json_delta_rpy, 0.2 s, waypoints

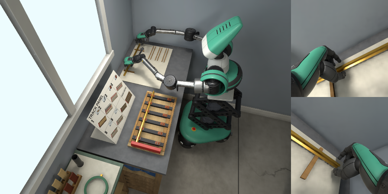R 816 -282 839, 18 -11 -98, 98 4 17, 18, tips 15 24 124, 15 71 125, 6 44 74, -10 40 66, -21 39 60. L 801 33 839, 17 -20 -96, -99 -4 -17, 18, tips 14 -24 125, 15 -70 126, 6 -43 74, -10 -40 66, -21 -39 59. Base. Camera 233 1183 2046, 20 -57 -80, -94 -33 0

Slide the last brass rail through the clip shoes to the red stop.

{"right": {"position": {"x": 0.6, "y": -1.5, "z": -6.6}, "thumb": {"thumb_x": 0.1, "thumb_y": 0.1, "thumb_z": 0.0}, "index": {"index_x": -0.2, "index_y": -0.5, "index_z": -0.1}, "middle": {"middle_x": -0.1, "middle_y": -0.5, "middle_z": 0.8}, "ring": {"ring_x": 0.0, "ring_y": 0.1, "ring_z": -0.7}, "little": {"little_x": 0.2, "little_y": -0.1, "little_z": 0.4}}, "left": {"position": {"x": 1.2, "y": -0.6, "z": -6.6}, "thumb": {"thumb_x": 0.1, "thumb_y": 0.6, "thumb_z": -0.5}, "index": {"index_x": -0.3, "index_y": -0.2, "index_z": 0.1}, "middle": {"middle_x": 0.0, "middle_y": -0.1, "middle_z": 0.2}, "ring": {"ring_x": -0.1, "ring_y": -0.3, "ring_z": -0.3}, "little": {"little_x": -0.4, "little_y": -0.1, "little_z": -0.8}}, "base": {"forward": 0.2, "left": -0.1, "turn_left": 0.0}}
